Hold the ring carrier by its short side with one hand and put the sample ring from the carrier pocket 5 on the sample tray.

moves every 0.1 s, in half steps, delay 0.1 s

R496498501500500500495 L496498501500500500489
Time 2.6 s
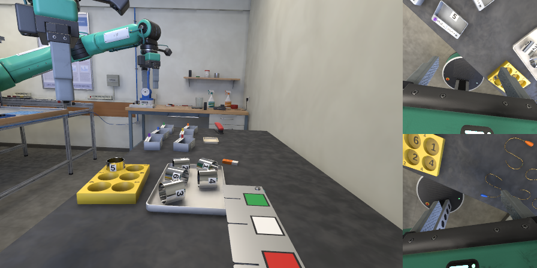C512 R446505337499600500556501417110e402455255 L448501473500600500556500417110e360459503

R494502513501500497500 L497504491499502503500
R492510531502502495495 L497514475498508507481
R491520550505504492500 L497528456495512510500
R489526568507506489495 L498536443494514513489
R484532585508506486500 L497544433493516515500
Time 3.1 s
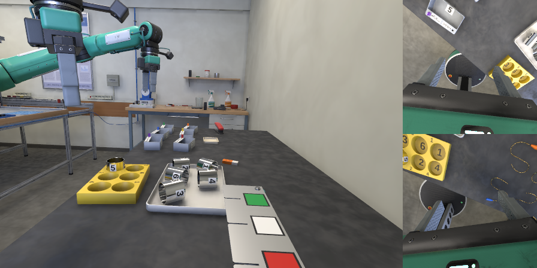C512 R445508344503600502555500416095e404452257 L448505467494600498551501414078e363461501

R482536596508506486494 L498548424494518517489
R480538603510504486500 L498554418494518517500
R480538603510504486495 L499554417495518517489
R481540605510506486500e556450601 L497554416495518517500e549532448
R481540605510506486495e578478602 L497554416493518515489e548534444
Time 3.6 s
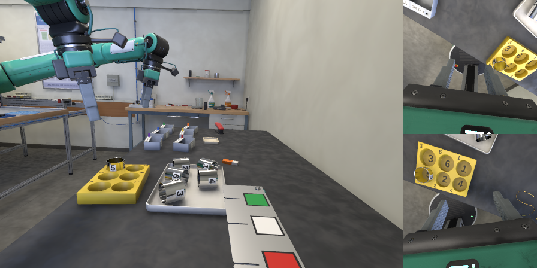C512 R441519369516598507550498413084e413436276 L448518446478597496536504407054e375469492

R481542605510506488500e587496604 L499556415493516515500
R482540602510506488500e583504610 L500556419493516515497
R480546603510506488500e583514621 L497562422494518517500
R481554599510504486500e584530625 L495568429494518517500
R484560585510504488500e579544612 L496568442493516515500
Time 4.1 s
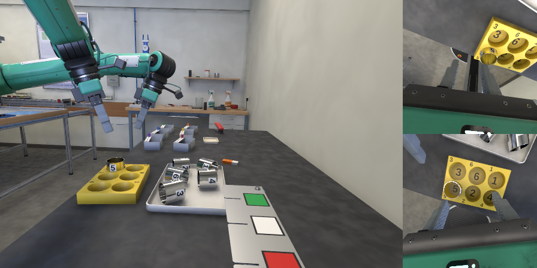C512 R437531396528595512545498411079e433433305 L448535425462592495520503402040e387479477

R488562566510506488500e571556595 L497564456495516515500
R494556541509506488500e560560570 L495554474496514512500
R496548523507504491500e551560545 L495544485495512510500
R495530510506502493500e536546523 L494528496496508508500
R497514503 L496512499499504503500
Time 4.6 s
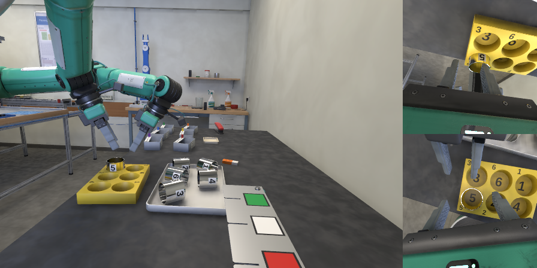C512 R435546408538591517541500409079e449445328 L448550416450587496508500400040e394492465

hold
R496498501
hold
hold
hold
L496498499
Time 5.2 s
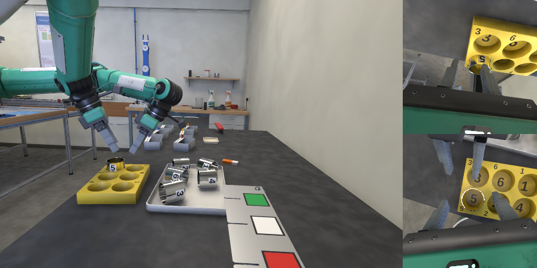C512 R435547409538591517541500409079e452448329 L448550417450587497507500400040e394493464

hold
L496496501
hold
hold
R497510499e517528500 L498512501
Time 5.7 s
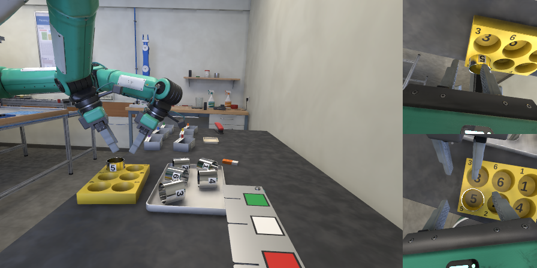C512 R435547409538591517541500409079e452448329 L448550417450587497507500400040e394493464

R499524498e530550500 L501528502
R501540497e529550509 L505544502
R502546499500500500495e521540518 L503552503500500500494
R497544499e516532520 L498548501
R496538499499500498496 L496542501500500500496
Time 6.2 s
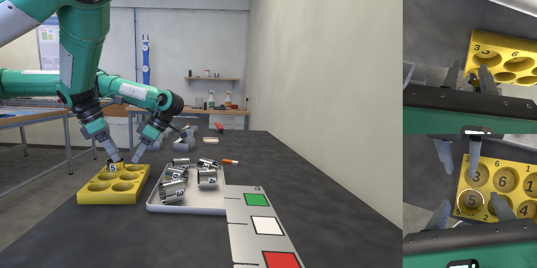C512 R436555408538591517541500409074e457457331 L449560417450586497507500400034e395498463

R496528499 L498530501
R498518501 L497520499
R498508501 L496508499
hold
L496498501
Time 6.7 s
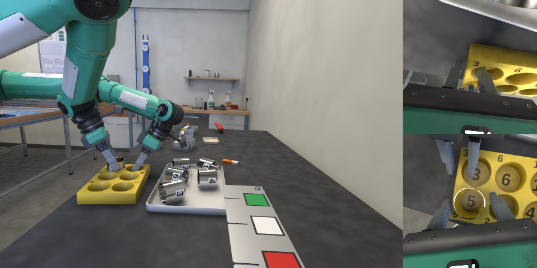C512 R436561408539591517541500409070e459461335 L449566417450586497507500400030e395502462

L497498499499500498470
hold
hold
hold
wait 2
R498498501500500500460
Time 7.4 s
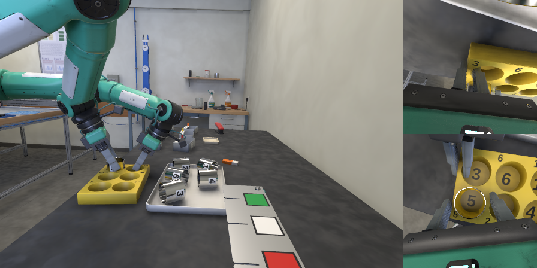C512 R436561408539591517541500409070e459461335 L449566417450587497507500400012e395502462

R498498501500500500460
R496500499500500500460
R496500499500500500460
R496500499500500500490
R498500501500500500490
R498490501500500500490
R498472501
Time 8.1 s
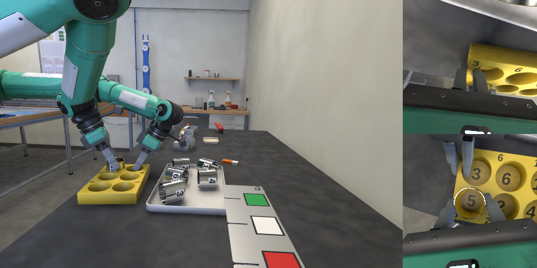C512 R436561408539591517541500409052e459461334 L449566417450587497507500400012e395502462

R498452501
R496434499e483468466 L496498501
R504426488500498500500e481472441
R521426469500496500500e478480410
R538442448500494500500e479502384
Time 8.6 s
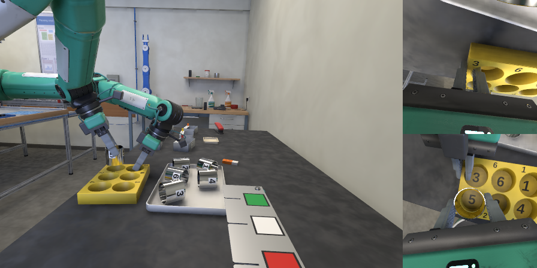C512 R436549407538591517541500409052e455454326 L449566417450587497507500400012e395502462

R550470428499494498500e482530368
R562490424499494498500e482552368 L498498501500500500500
R573498431499492498500e479562378
R581498443497492499500e479562397
R587498451497492499500
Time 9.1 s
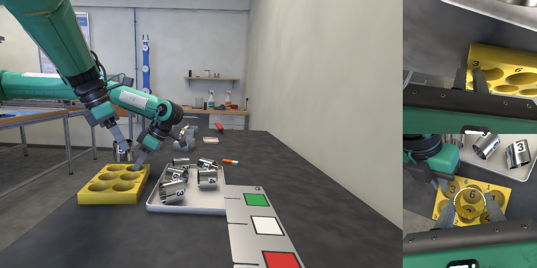C512 R451541390537591521548501412052e449462293 L449566417450587497507500400012e395502462

R591498458497492499500
R594498466499492498500
R595498469499492498500
R598498471500492500500
R599496472500492500500e497524486
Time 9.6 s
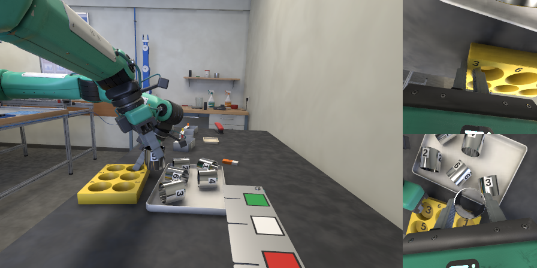C512 R475541380535591523554500416052e444474276 L449566417450587497507500400012e395502462

R597496473499492498500e502520495
R591498475499492498500
R581498477499492498500
R566504482499492498500
R546512487499494498500
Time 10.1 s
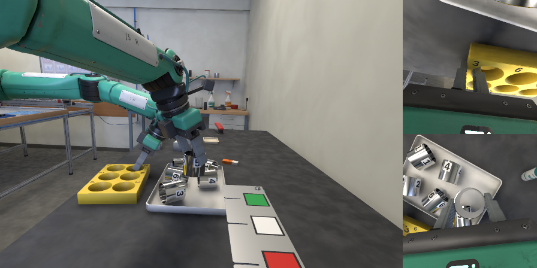C512 R501542373533591526561500421052e444478274 L449566417450587497507500400012e395502463

R527514492
R509506497
hold
hold
hold
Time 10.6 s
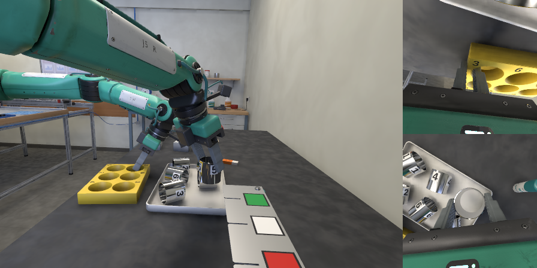C512 R508544371533591526563500422052e445479276 L449566417450587497507500400012e395502463

hold
R496496501
R494494502
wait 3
R497514503
R496534506
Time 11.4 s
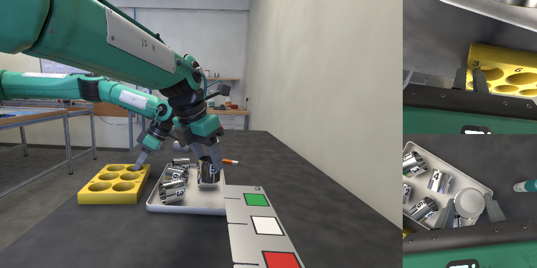C512 R508544371533591526563500422052e445479276 L449566417450587497507500400012e395502462

R496554506
R496560501
R497554499
R497544499500498500500e510496516
R496528501e507490514 L496498499
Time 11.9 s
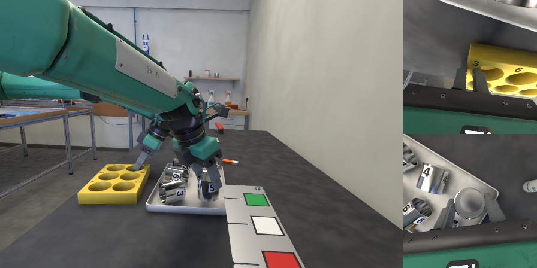C512 R508557372533591526563500422052e447480278 L449566417450587497507500400012e395502463

R496514501
R496506499
hold
hold
R498498501500500500500
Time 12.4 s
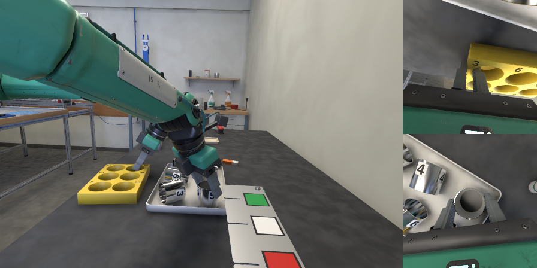C512 R508561372533590527563500423052e448479279 L449566417451587497507500400012e395502463

hold
hold
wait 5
R498498501500500500514
hold
hold
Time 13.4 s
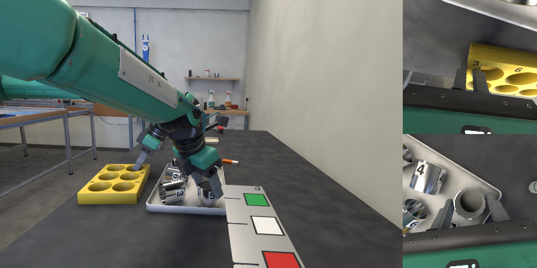C512 R508561372533590527563500423066e448480279 L449566417451587497507500400012e395502463

hold
R496492499
R496474499498500501500
R495452498
R496428499
R492414495500500500512
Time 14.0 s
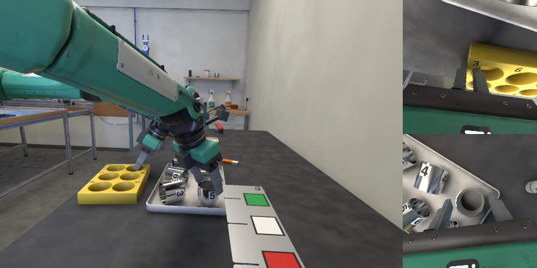C512 R508556372533591527563500423066e447478279 L449566417451587497507500400012e395502463

R483408487
R472414481500502500523
R468430476
R470448477 L496498499498500501520
R481474488
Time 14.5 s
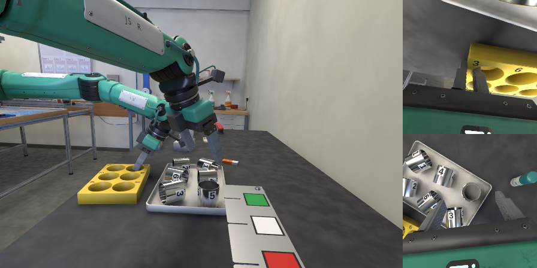C512 R503535368533591527563500422091e440477271 L449566417451587497507500400012e395502463

R490490497
L499498503
L498492501
L496472499
L496446499
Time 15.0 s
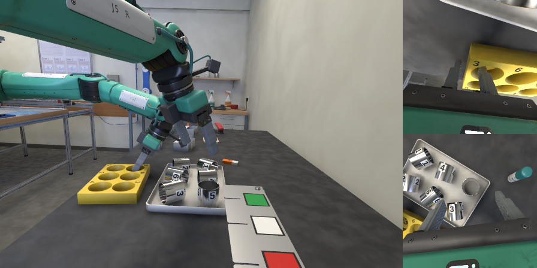C512 R501532366533591527563500422091e439478269 L449566417450587496507499400032e395502463

L494424502
L491412503500500500519
L477410508
L466412510501500502538
L460428513
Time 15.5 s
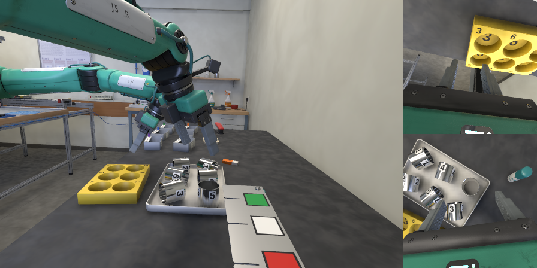C512 R501532366533591527563500422091e439478269 L447547417451587496507500400051e393492466

L462448512e486466526
L477474506
hold
hold
hold
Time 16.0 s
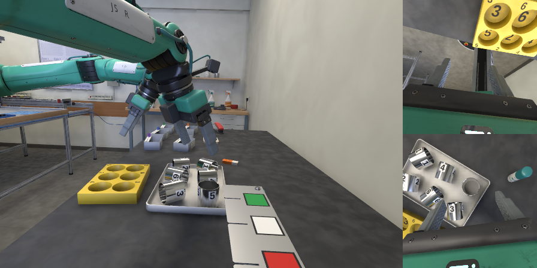C512 R501532366533591527563500422091e439478269 L440536420450587497507500400070e390484473

L496498501
hold
hold
hold
hold
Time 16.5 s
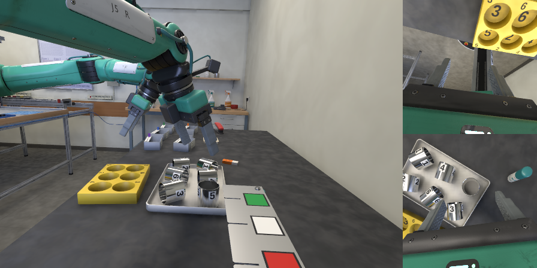C512 R501532366533591527563500422091e439478269 L440536420450586497507500400070e390484473

hold
hold
hold
hold
hold
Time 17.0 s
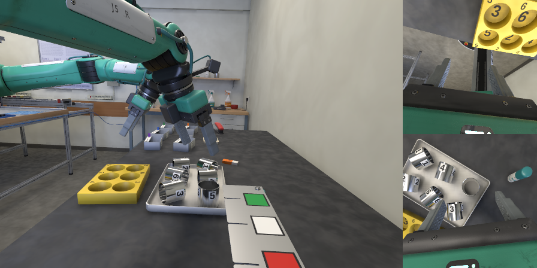C512 R501532366533591527563500422091e439478269 L441536420450586497507500400070e390484473

done
